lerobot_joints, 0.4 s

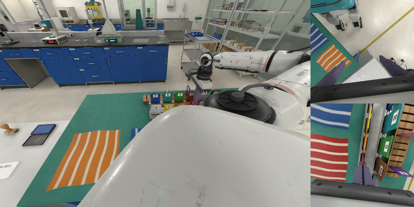R joints 77 130 -91 108 -85 77 -56, 130 -623 115, 0 0 -100, 54 -84 0, 3. L joints 128 40 -101 103 -59 97 -118, 406 173 338, 0 0 -100, 0 100 0, 128. Torso joints 394. Base. Head -62 42. Camera 109 -74 550, 35 -66 -67, -88 -47 0
{"right_j1.pos": 77.2, "right_j2.pos": 130.4, "right_j3.pos": -91.1, "right_j4.pos": 108.0, "right_j5.pos": -85.4, "right_j6.pos": 77.4, "right_j7.pos": -55.5, "right_grip.pos": 2, "left_j1.pos": 127.6, "left_j2.pos": 40.1, "left_j3.pos": -100.9, "left_j4.pos": 102.6, "left_j5.pos": -59.2, "left_j6.pos": 97.3, "left_j7.pos": -118.1, "left_grip.pos": 100, "t1.pos": 394.0, "forward.pos": 0.0, "left.pos": 0.0, "turn_left.pos": 0.0, "pan.pos": -62.0, "tilt.pos": 41.9}

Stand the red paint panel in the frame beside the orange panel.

{"right_j1.pos": 77.3, "right_j2.pos": 130.0, "right_j3.pos": -92.8, "right_j4.pos": 107.9, "right_j5.pos": -86.0, "right_j6.pos": 75.8, "right_j7.pos": -55.4, "right_grip.pos": 0, "left_j1.pos": 127.6, "left_j2.pos": 40.1, "left_j3.pos": -100.9, "left_j4.pos": 102.6, "left_j5.pos": -59.2, "left_j6.pos": 97.3, "left_j7.pos": -118.1, "left_grip.pos": 100, "t1.pos": 394.0, "forward.pos": 0.0, "left.pos": 0.0, "turn_left.pos": 0.0, "pan.pos": -62.0, "tilt.pos": 41.9}
